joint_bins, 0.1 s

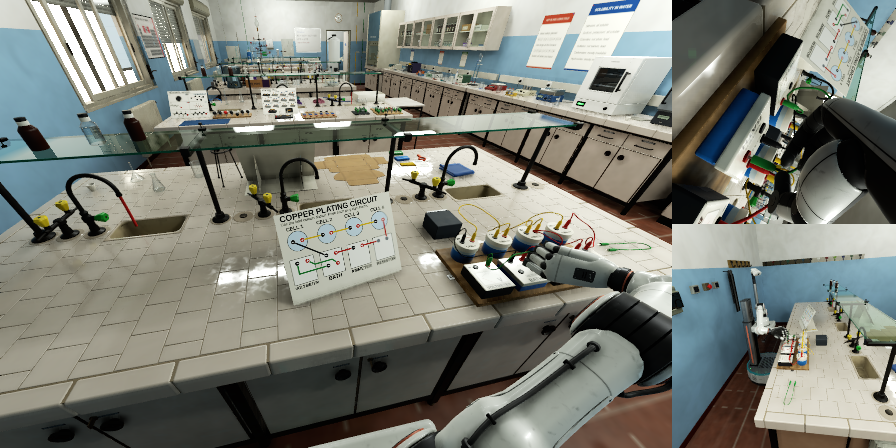R joints 75 58 56 39 106 132, 506 -644 1021, 89 -32 -33, 32 95 -6, 0, tips 25 52 155, 26 83 156, 9 61 106, -14 57 94, -30 55 84. Torso joints 516. Base. Camera 27 137 1599, 80 -15 -58, -18 -98 0

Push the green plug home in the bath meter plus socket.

128 128 128 128 128 128 0 128 129 128 128 126 128 128 128 128 128 128 128 128 128 128 128 128 128 128
